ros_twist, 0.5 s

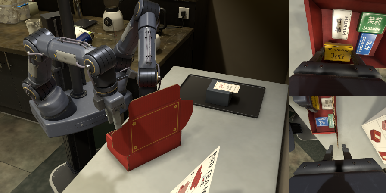R 586 -115 241, -1 12 -99, 100 2 -1, 30. L 464 100 58, 0 0 -100, -1 -100 0, 84. Base. Camera 1287 -464 796, -71 48 -51, 57 82 -3

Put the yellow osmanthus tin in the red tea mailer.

right_twist: {linear: {x: 0.000, y: 0.000, z: 0.000}, angular: {x: 0.00, y: 0.00, z: 0.00}}
right_gripper: {position: 0.030}
left_twist: {linear: {x: 0.013, y: 0.000, z: -0.074}, angular: {x: 0.00, y: 0.00, z: 0.00}}
left_gripper: {position: 0.099}
cmd_vel: {linear: {x: 0.000, y: 0.000}, angular: {z: 0.000}}
